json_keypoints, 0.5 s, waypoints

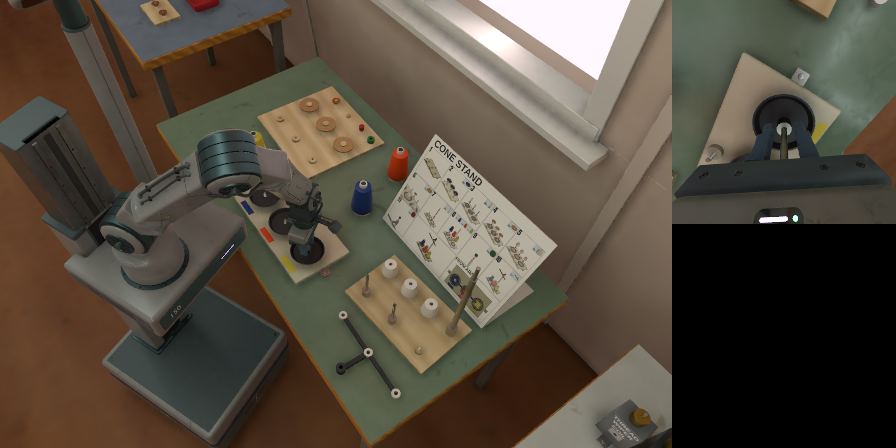R 320 278 57, 0 0 -100, 18 -98 0, 31. Base. Camera 787 -326 1236, -30 49 -82, 85 52 0
{"arm": {"points": [319.9, 278.0, 177.1, 315.2, 302.8, 57.0, 324.4, 253.1, 57.1]}, "base": [0.0, 0.0, 0.000]}

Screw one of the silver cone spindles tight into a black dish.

{"arm": {"points": [320.0, 278.1, 173.7, 317.3, 287.8, 53.7, 322.3, 268.4, 53.7]}}
